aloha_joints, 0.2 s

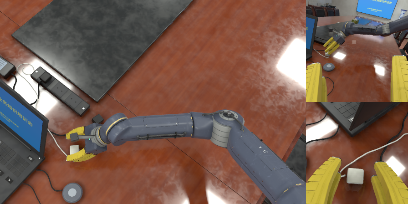R joints 34 43 -41 86 68 -56 -165, 717 -334 48, 61 29 -74, 43 -90 0, 58. L joints 38 42 -43 104 -71 63 -67, 530 74 269, -4 -99 -13, -95 -1 30, 110. Camera 496 -95 1206, 1 -41 -91, -94 -32 13
[0.656, 0.731, -0.759, 1.812, -1.241, 1.093, -1.178, 1.00, 0.602, 0.756, -0.720, 1.499, 1.189, -0.983, -2.885, 0.53]

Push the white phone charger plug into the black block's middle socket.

[0.655, 0.731, -0.759, 1.812, -1.241, 1.093, -1.178, 1.00, 0.602, 0.756, -0.720, 1.499, 1.189, -0.984, -2.883, 0.52]
